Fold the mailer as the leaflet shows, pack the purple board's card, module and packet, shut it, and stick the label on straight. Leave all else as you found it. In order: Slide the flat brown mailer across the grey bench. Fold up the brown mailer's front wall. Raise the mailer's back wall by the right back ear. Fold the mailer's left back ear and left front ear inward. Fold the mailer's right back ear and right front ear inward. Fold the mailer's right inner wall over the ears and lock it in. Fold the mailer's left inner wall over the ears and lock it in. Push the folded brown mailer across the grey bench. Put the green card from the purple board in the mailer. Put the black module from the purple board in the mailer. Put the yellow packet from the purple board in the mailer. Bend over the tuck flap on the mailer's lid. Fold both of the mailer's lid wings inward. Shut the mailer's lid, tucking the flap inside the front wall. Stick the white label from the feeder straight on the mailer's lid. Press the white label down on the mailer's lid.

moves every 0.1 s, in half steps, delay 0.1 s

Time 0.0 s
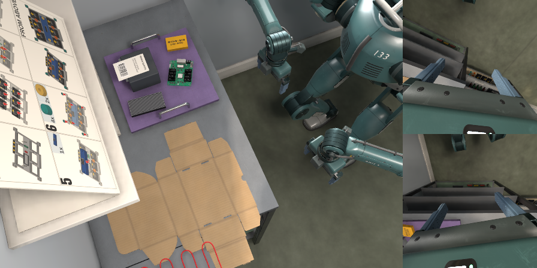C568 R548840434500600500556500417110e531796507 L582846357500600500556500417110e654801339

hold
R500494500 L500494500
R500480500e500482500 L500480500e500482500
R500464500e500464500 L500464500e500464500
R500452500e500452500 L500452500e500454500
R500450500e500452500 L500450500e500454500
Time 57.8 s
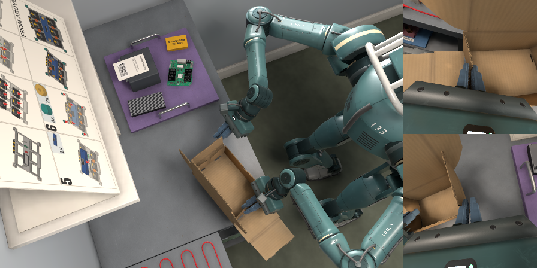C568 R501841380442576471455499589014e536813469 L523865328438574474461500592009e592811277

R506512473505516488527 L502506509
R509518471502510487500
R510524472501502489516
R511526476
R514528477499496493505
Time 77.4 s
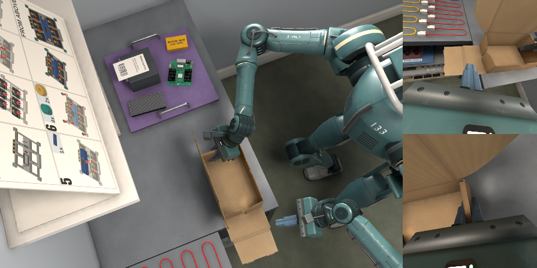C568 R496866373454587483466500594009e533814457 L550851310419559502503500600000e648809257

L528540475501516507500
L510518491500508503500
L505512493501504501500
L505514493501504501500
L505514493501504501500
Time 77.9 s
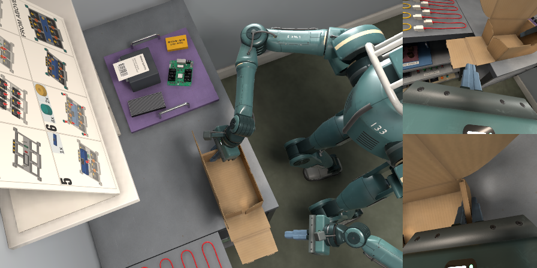C568 R496866373454587483466500594009e533814457 L555858306417555511512499599000e659809258

L505512493499504501500
L505512493499504501500
L505512493501504501500
L506512492501504501500
L506512492500504503500
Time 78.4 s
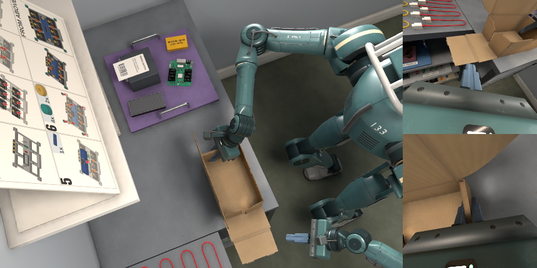C568 R496866373454587483466500594009e533814457 L556861304417554514516499599000e663809259

L506512492499504501500
L506512492500504500500
L507514493501504501500e510500502
L511526488501508504500
L518536481500514506500
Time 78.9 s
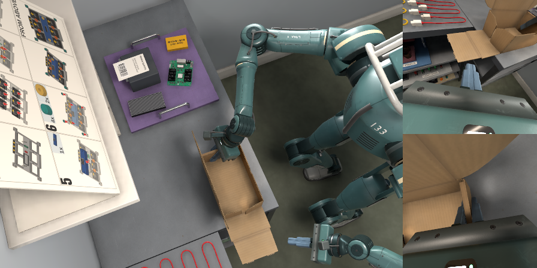C568 R496866373454587483466500594009e533815457 L558865302416552518521500598000e666809260

L515528484500512506500
hold
L500504500
hold
hold
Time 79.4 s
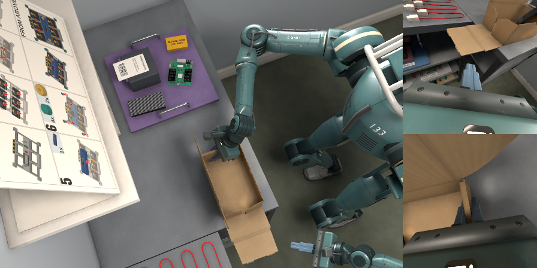C568 R496866373454587484466500594009e533816457 L560869300416550522526500597000e669811261

L491524502495502486500
L483548505493502471500
L474564507494502473500
L466562501495502483500
L438542500
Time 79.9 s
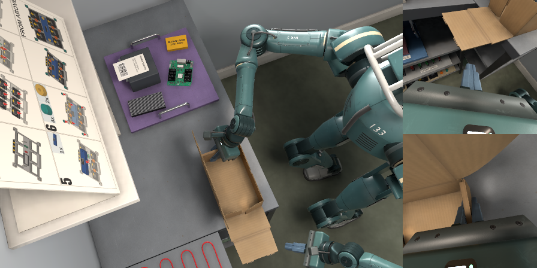C568 R496866373454587484466500594009e533816457 L555880301426564521528500596000e656813258

L412516504
L422488500499496499500
L454468493500490497500
L477450486500486497500e490478498
L482438489499484496500e493472498
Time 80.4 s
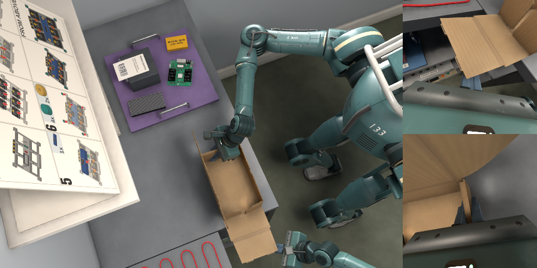C568 R496866373454587484467500594009e533816457 L540877300427566517522500598000e641813257

L482432492497482494500
L480432499500480494500
L474428510500478494500
L467422527500480494500
L463424539500480494500
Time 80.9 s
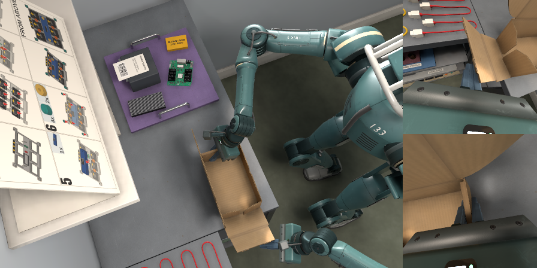C568 R496866373454587484467500595010e533816457 L534858301428570504505500600000e634807257

L459434547499480493500e413462520
L459444553499480493500e408460526
L459454556499480496500e409464534
L463468555502482496500e417472537
L465478551502486496500
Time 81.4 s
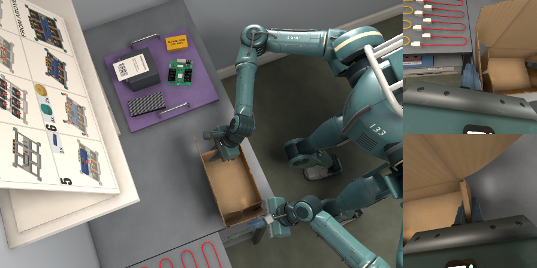C568 R496866373454587484467500594010e533816457 L524845315433573491487500599000e612798265

L472488541500490497500
L480494532500490497525
L488500522502488493500
L491504519503484489534
L491506517504482486500
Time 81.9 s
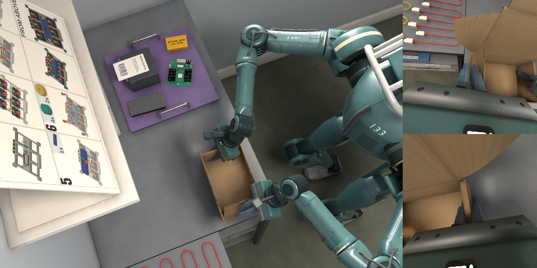C568 R496866373454587484467500594009e533816456 L519843322437576485477500597013e601795271

L489510518504482486528
L488516519503488492500
L488520519503496494517
L488524514
L490526509501502499503
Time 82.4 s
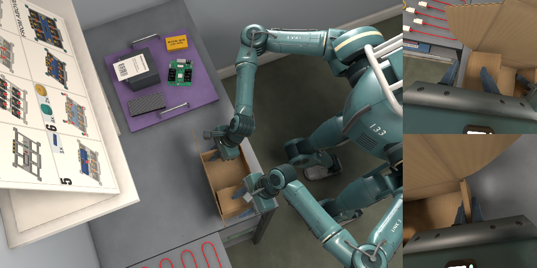C568 R495866373454587484467500595010e533816457 L517847326446582481467500594051e592795278

L491530508
L491536505
L494528503
hold
hold
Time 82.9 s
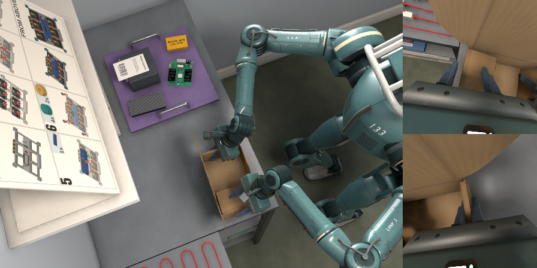C568 R495866373454587484467500595009e533816457 L515853328446582482468500595054e590798279

hold
L493518504500502500503e496502504
L488532508500504500497
L487538506
L490536501500500497493
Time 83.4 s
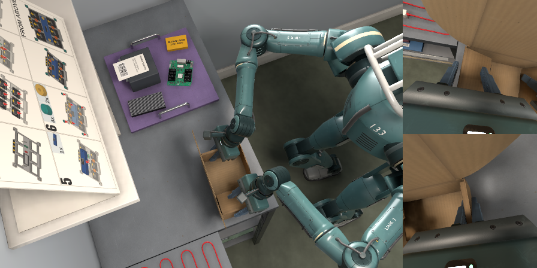C568 R496866373454587484467500595009e533816456 L513858329446582483469499595051e589800280

L493538498502500493500
L495540494502500490492
L498532491502500490500
L496526493503502492487
L498518489502502493500
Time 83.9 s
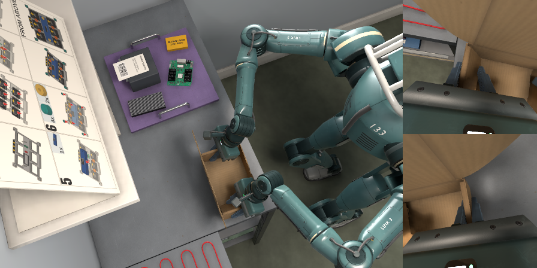C568 R496866373454587484467500595009e533816457 L512865327451586484469500595031e588804281

L498514489502500496490
L499506487501500499490
L501504483501500499490
L502502485499500499490
L501502489496500498490
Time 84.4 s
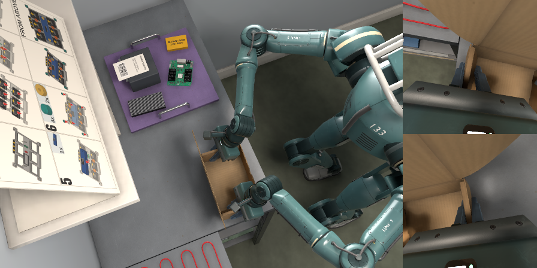C568 R496866373454587484468500595010e533816456 L513865325452587487470498595023e590804279

L499508490496500498490
L499518490496500498490
L499526490
L499536490
L500540492
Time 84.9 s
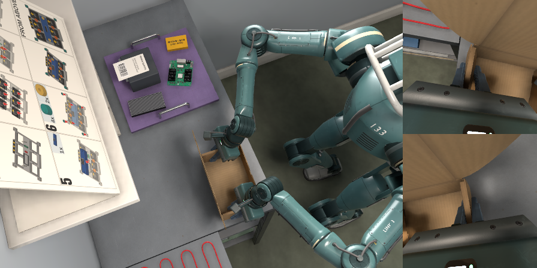C568 R496866373454587484468500595010e533816456 L513865325451586487470497595022e590805279

L500544492
L500546492
L500548492496498493500
hold
hold
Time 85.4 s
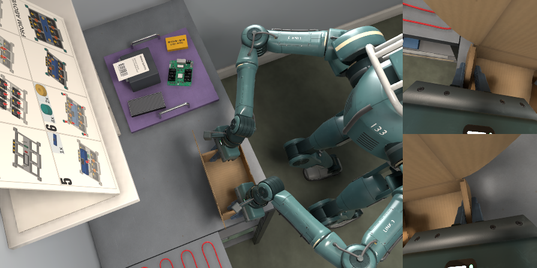C568 R496866373454587484468500595010e533816456 L513865325450585486470498595022e590805279

hold
L500532492e496502504
L500518492e497496503
L500516492e497498503
Le497502503
hold
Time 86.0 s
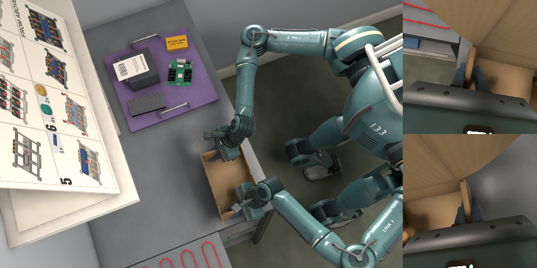C568 R496866373454587484468500595010e533816456 L513865325451586487469497595021e590804279

hold
L500522492
L500528492
L500536492
L500542492
L500544492
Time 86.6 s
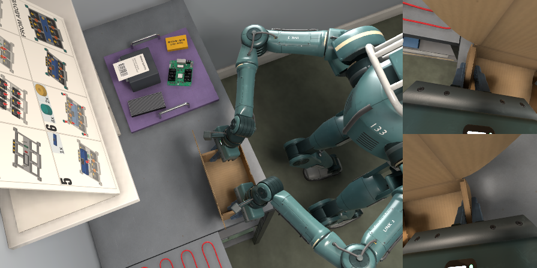C568 R496866373454587484468500595010e533816456 L513866325450586486470498595021e590804279

L500544492497500494504
L500546492
L500544492496498493500
hold
hold
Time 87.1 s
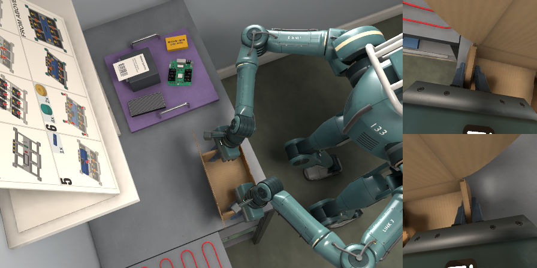C568 R496866373454587484468500595010e533816456 L512867325450586486470498595022e589805279

L502524493
L503510492
L502506493
L502506493
hold
hold
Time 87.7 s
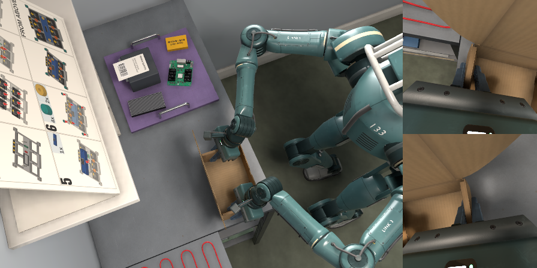C568 R496866373454587484468500595010e533815456 L513867325452586486469498595021e590805279

hold
hold
L500504492
L501500489497502497504
L499494487
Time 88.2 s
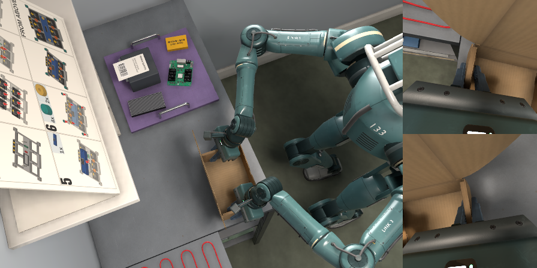C568 R496866373454587484468500595010e533815456 L513867325452587486469498595020e590805279

L499490490496500498490
L498488491497498500491
L499494493497500500493
L499506496
L499516496
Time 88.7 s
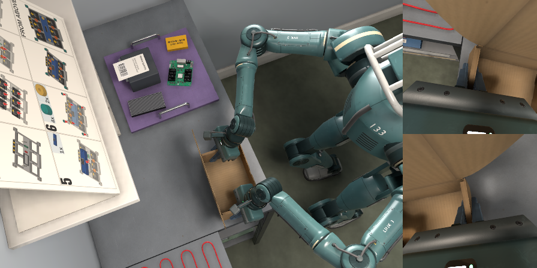C568 R496866372454587483467501595010e533816456 L513865324453587485470500595010e590804279

L499522496
L499524496499500501504
L500528497
L500530497
L500528497
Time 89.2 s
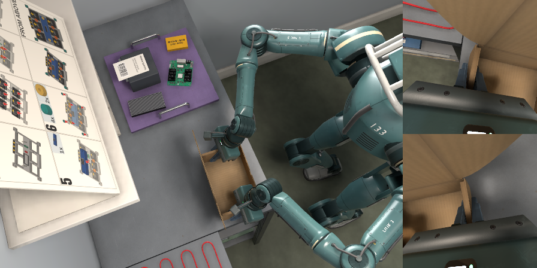C568 R496866373454587484468500595010e533815456 L513868324453587486470499595014e590805279

Le500506500
hold
hold
L496524496
L496524496
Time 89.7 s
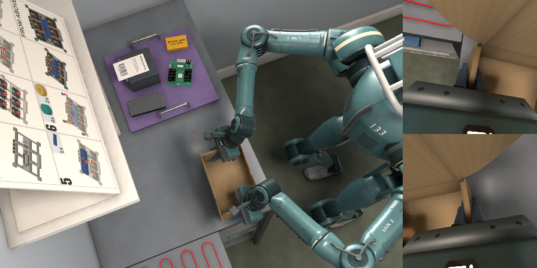C568 R496866373454587484468500595010e533816456 L513868324455588487470499595014e589805279

L496522496
L496510496
L496500496
L496498496
L497498497497500506493
hold
L497502497
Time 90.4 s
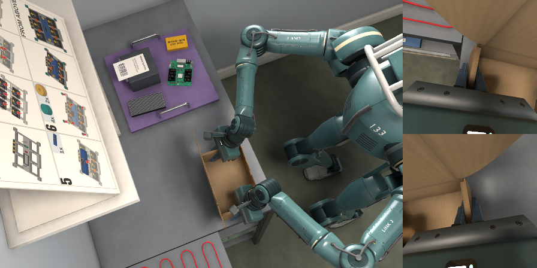C568 R496866373454587484468500595010e533816456 L513867324454588485470500595010e590804279

hold
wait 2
B504499500
B516497500
B532493500
B544491499
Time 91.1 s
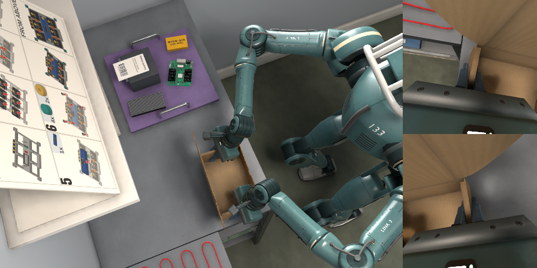C568 R492866372453587484468500595010e526816456 L509867323453587485470500595010e583805278

B548490499
B542491499
B528494500
hold
L500502497
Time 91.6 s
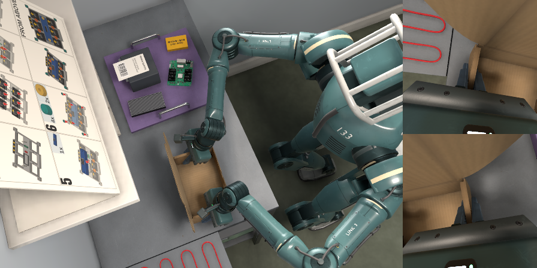C568 R471866370454587484468500595010e508816454 L488867321454588486470500595010e565804277

hold
hold
hold
hold
R500500500500500500500 L500500500500500500500
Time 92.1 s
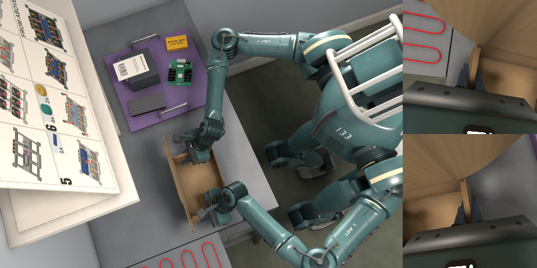C568 R472866370453587484468500595010e509816454 L489867321453587486470500595010e566804277

hold
hold
hold
hold
R500500500500500500509 L500500500500500500510
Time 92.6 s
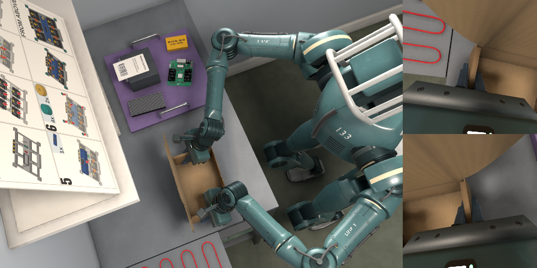C568 R472866370454587484468500595010e509816454 L489867321454587486470500595010e566805277

hold
hold
hold
R501492499500498500515 L500490500500500500515
R504472502 L504470502
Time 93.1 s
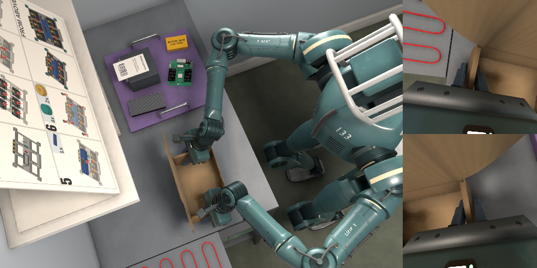C568 R472866370454587484468500595027e509815454 L489867321454588486470500595028e566804277

R510446505500500500518 L511446503499500501517
R518424505 L519426507
R526412517500498500540 L527410506506498497500
R529404541501494499540 L536398498515490492500
R526418571505488493540 L539398484529478485500e537460478
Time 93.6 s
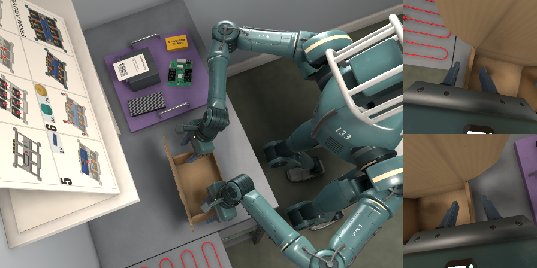C568 R477846375454587483466500594062e510807459 L494847322456589488467496594045e570796274

R520452600505482488540 L541412465547464474500e542476472
R511482622508472485538 L539428451560454468500e545490470
R497494632511460482500 L538440447564450466500e541504471
R486494631515448481500 L528442453564448466489
R475494630519440480500 L513448461564448466500
